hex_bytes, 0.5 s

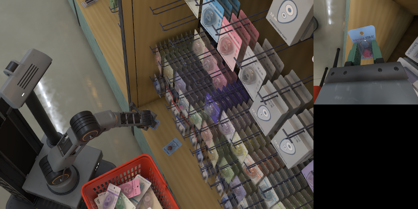R -8 1780 800, 12 92 36, 55 -36 75, 31. Camera 1949, 2 89 45, 100 -2 0

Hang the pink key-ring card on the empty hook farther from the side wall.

94598A3B14D286DB1FB91
